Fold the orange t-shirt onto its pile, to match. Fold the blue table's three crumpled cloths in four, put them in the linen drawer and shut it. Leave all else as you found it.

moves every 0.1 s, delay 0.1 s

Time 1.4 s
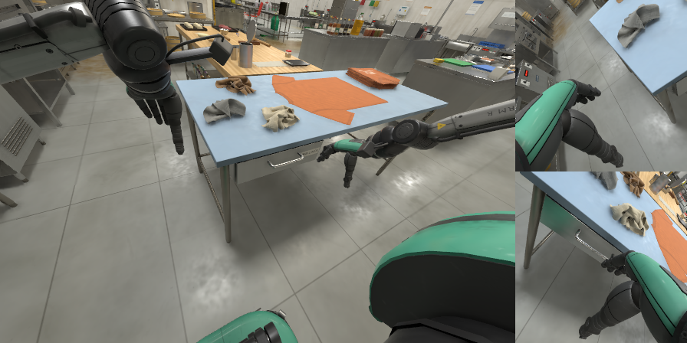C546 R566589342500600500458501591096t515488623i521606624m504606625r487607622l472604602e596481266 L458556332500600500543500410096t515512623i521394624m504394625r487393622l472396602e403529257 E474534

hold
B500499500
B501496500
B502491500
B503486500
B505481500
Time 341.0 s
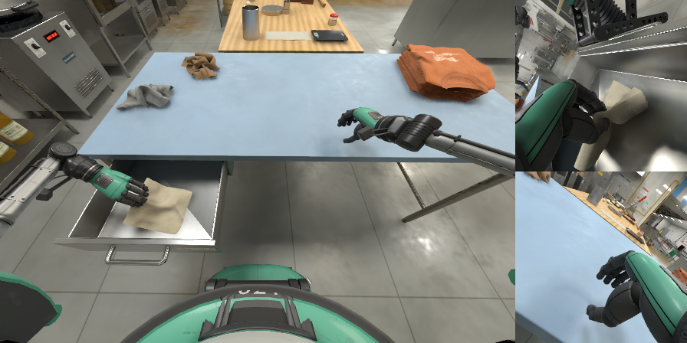C556 R572603358487594533488466593045t515517624i521577625m504577626r487577622l472579609e621544248 L398634310528596507417520552000t516457622i521442625m504444624r488447622l473445609e384572246 E500548

L496505500500499499500
L496505500
L495506500500498500500
L495507501499498500500
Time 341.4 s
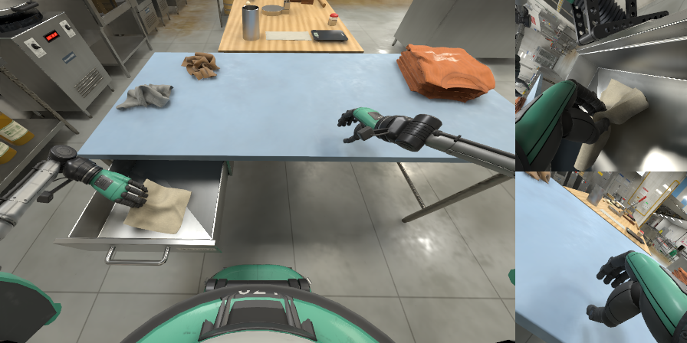C556 R572603358487594533488466593045t515517624i521577625m504577626r487577622l472579609e621544248 L396636310529596507417521551000t516457622i521442625m504444624r488447622l473445609e385572247 E500548

L494507501499498500500
L495507501
L495508500500498499500
L495508500499498499500
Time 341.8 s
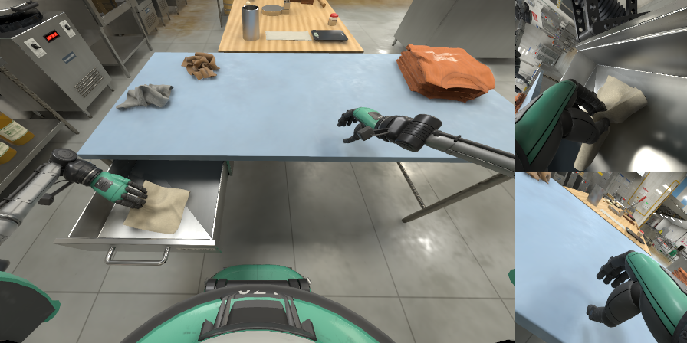C556 R572603358487594533488466593045t515517624i521577625m504577626r487577622l472579609e621544248 L394640311529595507415522548000t516457622i521442625m504444624r488447622l473445609e386573249 E500548

L494508501499498499500
L494508502499498500500
L495507502499498500500
L496507501
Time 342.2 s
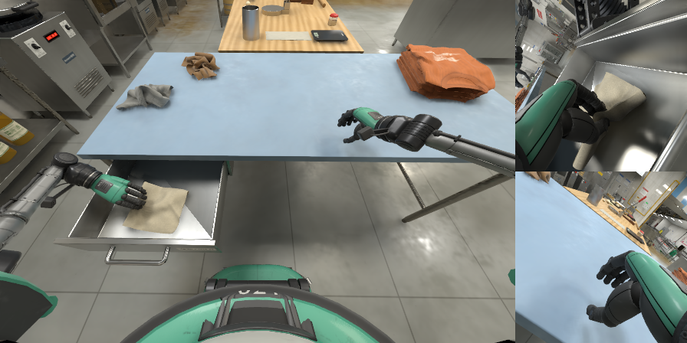C556 R572603358487594533488466593045t515517624i521577625m504577626r487577622l472579609e621544248 L392643311530595506414524545000t516457622i521442625m504444624r488447622l473445609e388574253 E500548

L496506501499499499500
L497505501499499499500
L498504502499499500500
L498503501
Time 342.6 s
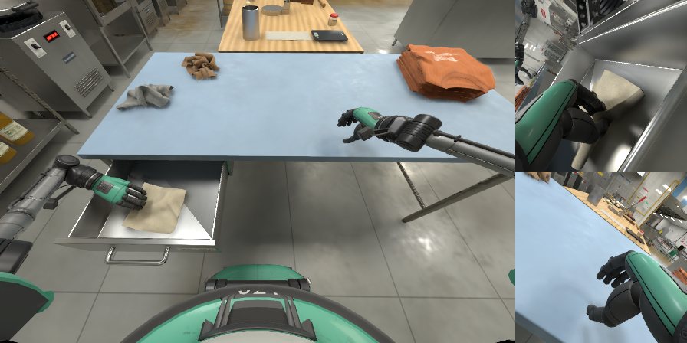C556 R572603358487594533488466593045t515517624i521577625m504577626r487577622l472579609e621544248 L390645312531595505414526544000t516457622i521442625m504444624r488447622l473445609e390574256 E500548

L498502500500499500500
hold
hold
hold
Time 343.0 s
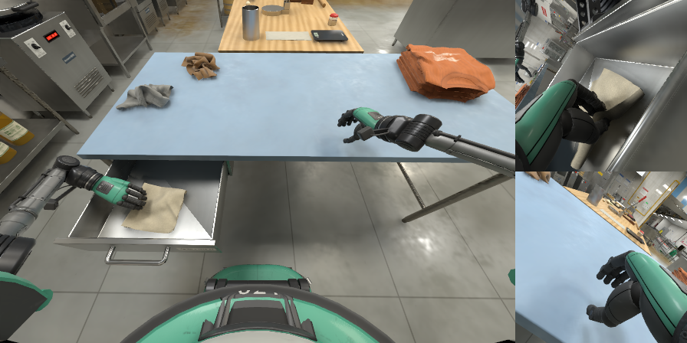C556 R572603358487594533488466593045t515517624i521577625m504577626r487577622l472579609e621545248 L390646312531595506414526543000t516457622i521442625m504444624r488447622l473445609e390574257 E500548

hold
L499499500t500492497i500507498m500502500r500499500l500499500
L497499500t499499500i500503499m500499500r500496500l499496500
L496499500t499512502i500494500m500491501r500492500l498489500
L496498500t499509502i500497500m500496501l500494500
L497498500t499514502i500492501m500492501r500491500l500492500
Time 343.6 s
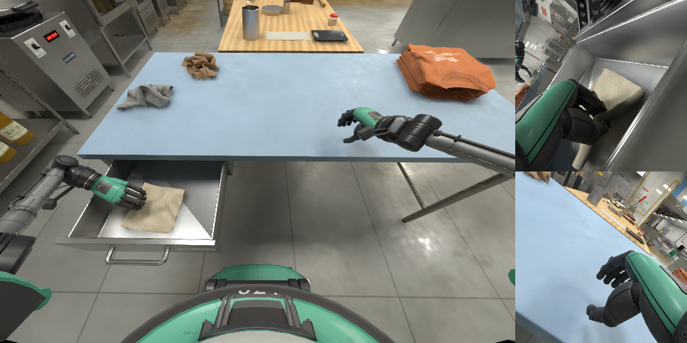C556 R572603358487594533488466593045t515517624i521577625m504577626r487577622l472579609e621545248 L389646312531595506414526543009t516463623i521440625m504439625r488441622l472438609e390574258 E500548

L497497500t500505501i500497501m500498500r500496500l501497500
L497496500t500508500i500493500m500493500r500493500l500493500
L497495500t500501500i500499500m500499500r500499500l500499500
L498494500t500506500i500495500m500494500r500494500l500494500
